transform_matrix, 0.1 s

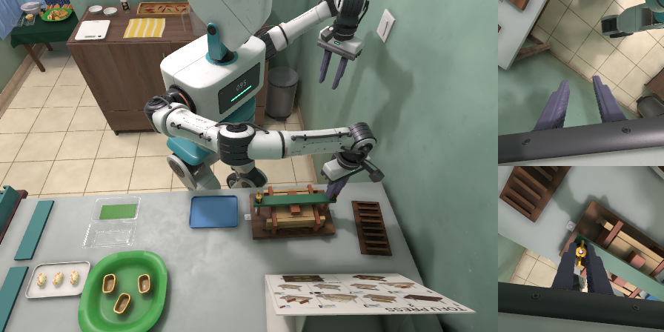R 555 -29 947, 0 1 -100, -40 -92 0, 17. L 340 240 1111, 0 0 -100, -100 2 0, 41. Base. Camera 635 -567 1712, -37 47 -80, 77 64 2
right matrix: 0.918 -0.397 -0.002 0.555 -0.397 -0.918 0.005 -0.029 -0.004 -0.004 -1.000 0.947; gripper: 0.017
left matrix: -0.019 -1.000 0.001 0.340 -1.000 0.019 0.000 0.240 0.000 -0.001 -1.000 1.111; gripper: 0.041
base: 0.000 0.000 0.000

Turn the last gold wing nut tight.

right matrix: 0.858 -0.514 -0.001 0.556 -0.513 -0.858 0.006 -0.029 -0.004 -0.004 -1.000 0.947; gripper: 0.000
left matrix: -0.019 -1.000 0.001 0.340 -1.000 0.019 0.002 0.240 -0.002 -0.001 -1.000 1.111
